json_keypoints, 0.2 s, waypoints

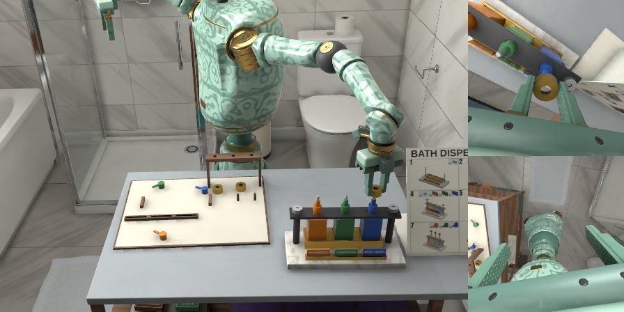R 443 -119 438, 0 0 -100, 0 -100 0, 110. L -72 801 206, 0 0 -100, -100 5 0, 33. Base. Camera 668 1741 1032, -29 -80 -53, -93 36 -3
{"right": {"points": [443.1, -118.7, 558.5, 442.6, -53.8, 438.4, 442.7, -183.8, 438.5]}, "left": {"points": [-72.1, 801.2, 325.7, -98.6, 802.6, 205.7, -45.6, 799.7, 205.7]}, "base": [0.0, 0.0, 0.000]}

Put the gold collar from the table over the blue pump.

{"right": {"points": [443.5, -119.2, 559.3, 443.4, -54.2, 439.3, 443.4, -184.2, 439.3]}, "left": {"points": [-72.0, 800.1, 314.3, -95.2, 801.9, 194.3, -49.2, 799.0, 194.3]}, "base": [0.4, -0.3, 0.000]}
